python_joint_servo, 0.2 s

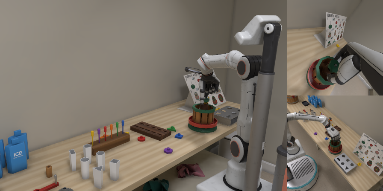R joints 25 0 103 -45 59 37, 543 -300 191, 0 -1 -100, 44 -90 1, 46, tips 23 19 177, 22 111 178, 9 62 105, -14 57 94, -31 55 85. Torso joints 320. Base. Camera -536 1112 734, 73 -62 -29, -64 -77 2
arm.servo_j([0.437, -0.007, 1.801, -0.790, 1.025, 0.641])
arm.gripper.move(0.046)
arm.move_thumb(0.023, 0.019, 0.177)
arm.move_index(0.022, 0.111, 0.178)
arm.move_middle(0.009, 0.062, 0.105)
arm.move_ring(-0.014, 0.057, 0.094)
arm.move_little(-0.031, 0.055, 0.085)
torso.move(0.320)
base.move(0.000, 0.000, 0.000)

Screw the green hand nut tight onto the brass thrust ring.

arm.servo_j([0.520, -0.044, 1.839, -0.514, 0.860, 0.260])
arm.gripper.move(0.043)
arm.move_thumb(0.022, 0.022, 0.177)
arm.move_ring(-0.014, 0.057, 0.093)
arm.move_little(-0.030, 0.055, 0.085)
